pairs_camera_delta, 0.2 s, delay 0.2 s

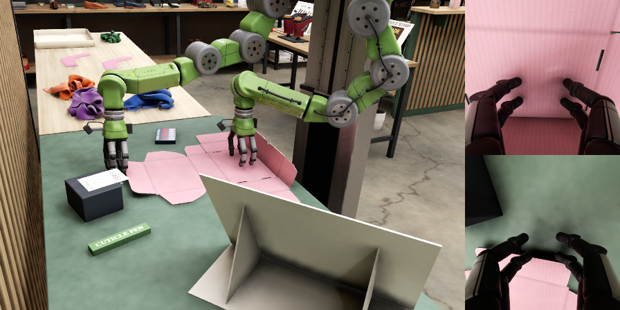R -363 37 1291, -3 98 22, -45 -21 87, 44, tips 18 -30 146, 18 30 146, -18 30 146, -18 -27 146. L 30 6 1419, -4 90 43, -38 -41 83, 65, tips 18 40 147, 18 -41 146, -18 -41 146, -18 40 146. Base. Camera 637, 4 -90 -43

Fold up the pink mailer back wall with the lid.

R: position x=+7 y=+1 z=+7 rotation rx=+1.7 ry=+12.1 rz=+2.9 grip=+1 index index_x=+0 index_y=+0 index_z=+0 middle middle_x=+0 middle_y=+0 middle_z=+0 ring ring_x=+0 ring_y=-7 ring_z=+1 | L: position x=+1 y=+15 z=+4 rotation rx=+0.8 ry=+0.1 rz=+0.3 grip=-3 index index_x=+0 index_y=+3 index_z=+2 middle middle_x=+0 middle_y=+3 middle_z=+2 ring ring_x=+0 ring_y=+2 ring_z=+1 | base forward=+0 left=+0 turn_left=+0.0
